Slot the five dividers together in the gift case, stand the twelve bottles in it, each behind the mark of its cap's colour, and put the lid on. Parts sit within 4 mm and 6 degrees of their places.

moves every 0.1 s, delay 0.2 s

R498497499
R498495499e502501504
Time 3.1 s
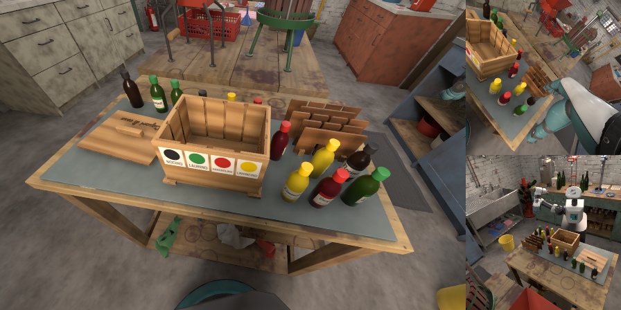C550 R579527287500600500482500598096t515488623i521606624m504606625r487607622l472604602e624528214 E488534

R498491498e502497503
R498484497501500500500e503492502
R498479497e504486503
R498474498e502476497
R498471499e498463487
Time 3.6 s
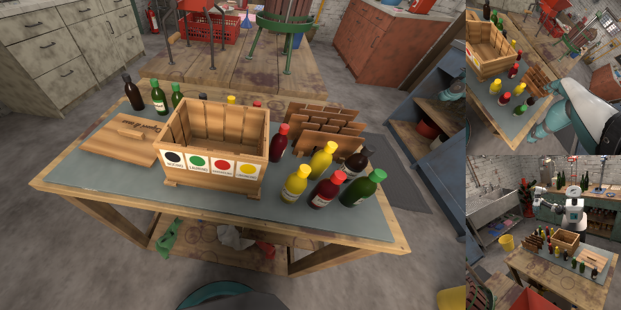C549 R579528288500600500482500598096t515488623i521606624m504606625r487607622l472604602e624528215 E488534

R498468499e493454478
R497471499e497463487
R497474499e503475498
R498476500e506480503
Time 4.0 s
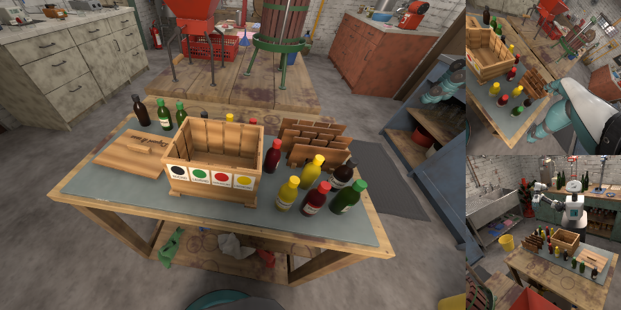C546 R578529294500600500482500598096t515488623i521606624m504606625r487607622l472604602e621525215 E488534

R498475501e503476500
R497475500e502474499
R497474500e502473498
R497474500e502473498
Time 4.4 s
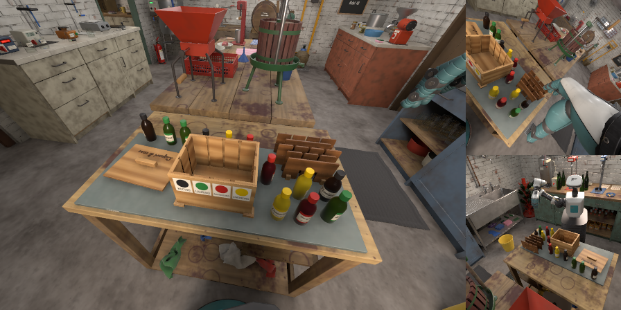C544 R577531300500600500481500598096t515488623i521606624m504606625r487607622l472604602e620524218 E488534

R498474501e501473498
R498474501e500472497
R498474501e500472497
R497475501e501474499
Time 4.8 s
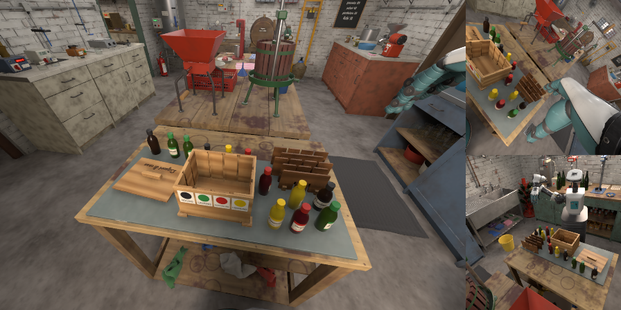C541 R575533306500600500481500598096t515488623i521606624m504606625r487607622l472604602e619522221 E488534

R497475501e500473498
R498476502e501474499
R498477501e502478501
R498477501e503479502
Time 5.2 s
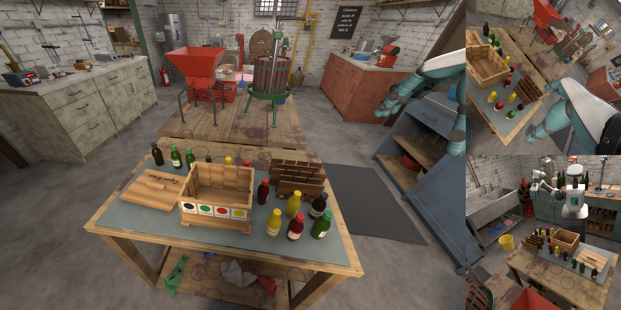C539 R574535311500600500481500598096t515488623i521606624m504606625r487607622l472604602e617520223 E488534

R498477502e502478501
R498477502e501476500
R497478502e502478501
R497482501e508487507
